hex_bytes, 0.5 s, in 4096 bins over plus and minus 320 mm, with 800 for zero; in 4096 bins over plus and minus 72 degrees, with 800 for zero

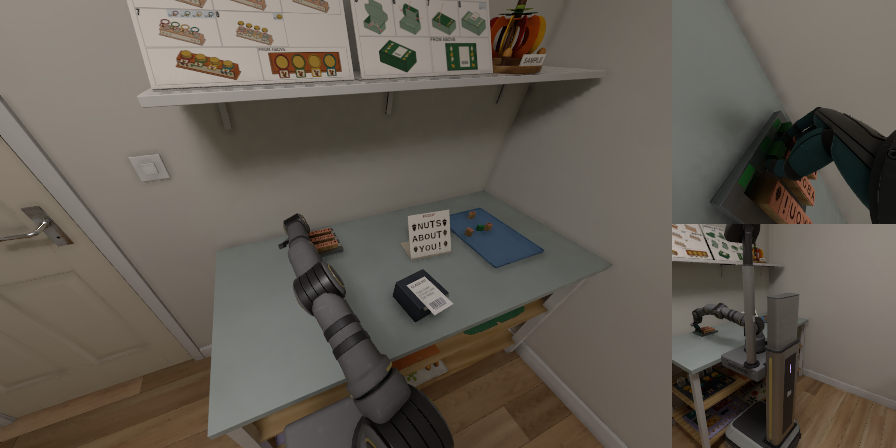R -119 643 703, 29 95 11, -31 -2 95, 15, tips 12 20 104, 13 59 106, 5 38 53. Base. Camera 676, 0 62 79, 100 0 0

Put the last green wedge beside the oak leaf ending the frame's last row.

7C1800759800800800CC7800800800800800800800800806800800800
